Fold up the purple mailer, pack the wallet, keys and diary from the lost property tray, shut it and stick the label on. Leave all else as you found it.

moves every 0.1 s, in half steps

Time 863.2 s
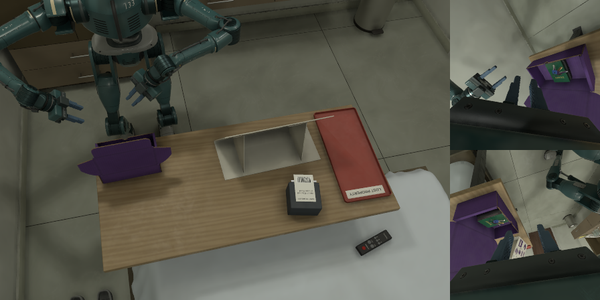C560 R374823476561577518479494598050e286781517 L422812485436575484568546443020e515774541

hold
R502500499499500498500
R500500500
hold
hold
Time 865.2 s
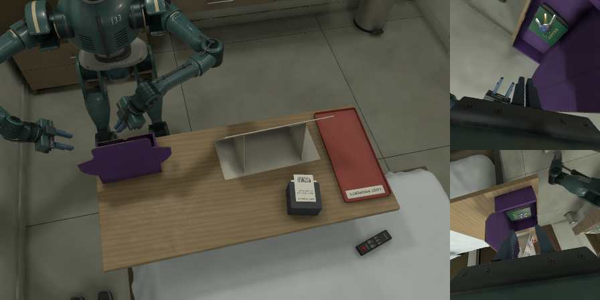C560 R372821443565573520477494597040e283780485 L414806448443581487545517412005e498771510

R520492464501502494500 L492420443477534487500e448458464
R519492463500502493500 L491434436483528488500e442460466
R522490463500500493500 L494452429486522491500e435472464
R522490463501500494500 L498476421490516493500e426484463
R522492463501500494500 L498498418492510496500e423494465
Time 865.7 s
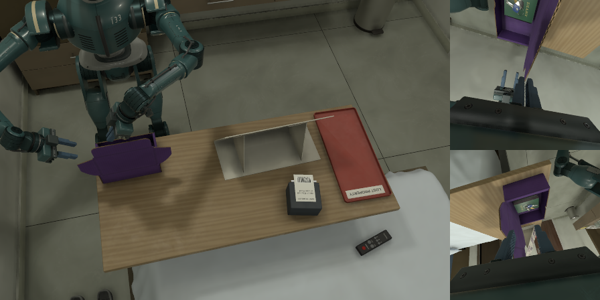C560 R378818432569569520477495597040e290781479 L413793429448585488524502403005e480762499

R520490464499500496500 L491520436
R520490464499502496500 L486538458497500500500
R520490464501502494500 L482550473
R520492464501500494485 L481552479
R523496467501500494500e535496480 L489532488
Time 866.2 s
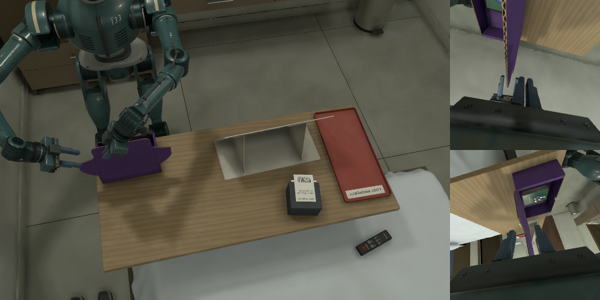C560 R384816422573566520477496597035e300782473 L409803419448585488523500403005e468767494

R525500476499500496500 L498510497
R524506489 L502500499499500498500
R523516497
R523522500
R526522505
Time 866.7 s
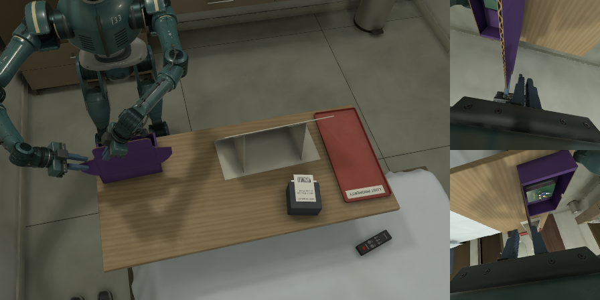C560 R390818420574564520477497597025e306783471 L409804419449585487523499403005e467768493

R527528509500500500500
R528538511
R530548510
R534558512
R535568513
